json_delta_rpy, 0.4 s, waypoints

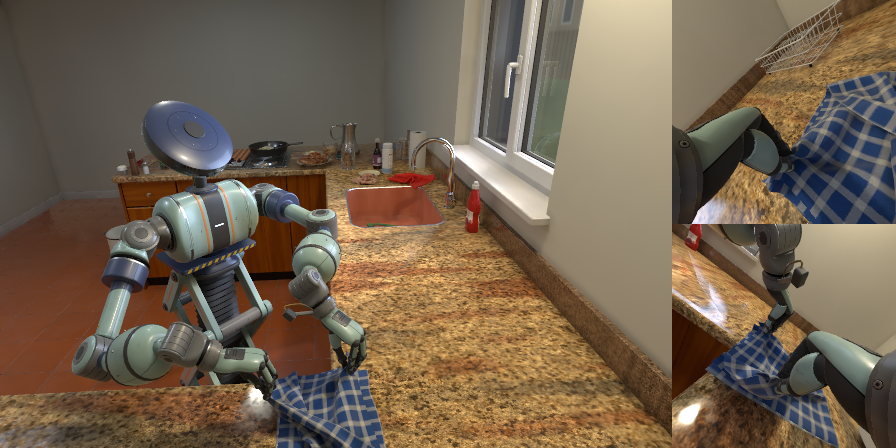R 633 -232 88, 23 25 -94, 62 71 33, 0, tips 16 39 126, 20 52 126, 8 51 127, -12 47 121. L 714 -48 71, 8 2 -100, -96 -26 -8, 0, tips 16 -37 126, 21 -51 126, 5 -51 126, -12 -47 122. Camera 1242 -621 771, -64 66 -39, 73 68 -3

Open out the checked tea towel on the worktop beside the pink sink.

{"right": {"position": {"x": 0.1, "y": 0.0, "z": 0.0}, "thumb": {"thumb_x": 3.4, "thumb_y": 37.9, "thumb_z": -18.8}, "index": {"index_x": -0.9, "index_y": -19.8, "index_z": -9.5}, "middle": {"middle_x": -3.5, "middle_y": -12.3, "middle_z": -6.7}, "ring": {"ring_x": 0.0, "ring_y": -0.2, "ring_z": -0.1}}, "left": {"position": {"x": 2.8, "y": 0.0, "z": -37.4}, "rotation": {"roll": -0.6, "pitch": 3.1, "yaw": 2.6}, "thumb": {"thumb_x": 3.3, "thumb_y": -38.8, "thumb_z": -19.0}, "index": {"index_x": -2.0, "index_y": 20.7, "index_z": -9.3}, "middle": {"middle_x": 0.0, "middle_y": 10.9, "middle_z": -6.0}, "ring": {"ring_x": 0.0, "ring_y": 0.1, "ring_z": 0.0}}}
